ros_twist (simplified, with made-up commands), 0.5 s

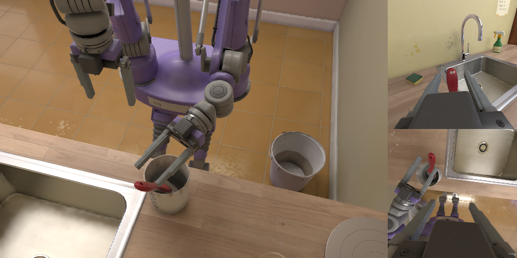R 414 -19 320, 0 0 -100, 0 -100 0, 80. L 502 82 193, 87 -47 -18, -48 -88 0, 54. Camera 839 260 836, -59 -14 -80, -23 97 0

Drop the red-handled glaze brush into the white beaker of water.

right_twist: {linear: {x: 0.000, y: 0.000, z: 0.000}, angular: {x: 0.00, y: 0.00, z: 0.00}}
right_gripper: {position: 0.080}
left_twist: {linear: {x: -0.123, y: 0.066, z: 0.080}, angular: {x: 0.00, y: 0.00, z: 0.00}}
left_gripper: {position: 0.080}
